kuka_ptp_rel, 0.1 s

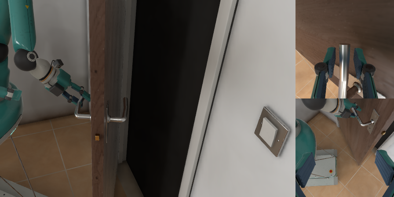R joints 4 9 82 31 91 88, 434 -163 1230, 1 78 -63, 100 -3 -2, 96. L joints -34 24 124 -81 57 24, 491 124 1017, 61 37 -70, 66 25 71, 31. Torso joints 532. Camera 998 -710 1779, -25 75 -61, 92 37 8

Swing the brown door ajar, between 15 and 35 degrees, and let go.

R: PTP_REL {A1 0.05, A2 -0.11, A3 0.10, A4 0.02, A5 0.02, A6 -0.06}
L: PTP_REL {A1 -1.48, A2 -0.85, A3 0.22, A4 1.53, A5 1.01, A6 -0.84}
L: GRIP(71.0)
